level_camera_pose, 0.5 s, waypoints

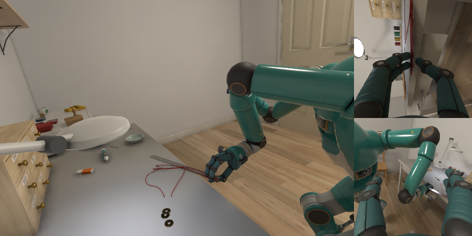R 265 177 792, -12 7 -99, -96 -24 10, 126, tips 0 -75 146, 12 74 147, -12 74 147. L 65 395 563, -83 20 -52, 17 98 11, 9, tips 0 14 145, 12 -12 147, -12 -12 147. Camera 395, -4 30 95, 99 13 0
R566544448488507401404476510126t500500500i500500500m500500500 L516599391417520448517598511009t500500500i500500500m500500500

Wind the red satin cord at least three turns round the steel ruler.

L516599391417521448517598512000t500498500i500511499m500511499
